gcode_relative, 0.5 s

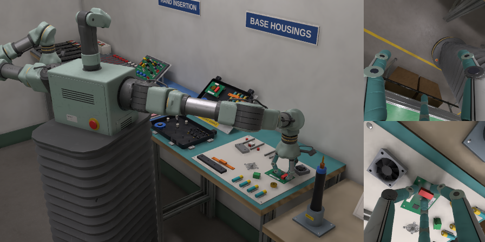R 325 -663 801, 0 -1 -100, -92 39 0, 28, tips 0 -22 147, 19 11 147, -19 11 147. L 219 420 1041, 0 0 -100, 56 -83 0, 142, tips 0 82 147, 71 -41 147, -71 -41 147. Base. Camera -1076 -988 1711, 78 44 -44, 48 -88 -2

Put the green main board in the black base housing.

T1 G91 G1 X0.0 Y0.0 Z0.0 A0.0 B0.0 C0.0 S0.3
T1 M100 (thumb) 0.0 6.0 0.1
T1 M100 (index) -5.4 -3.1 0.2
T1 M100 (middle) 4.2 -3.2 0.1
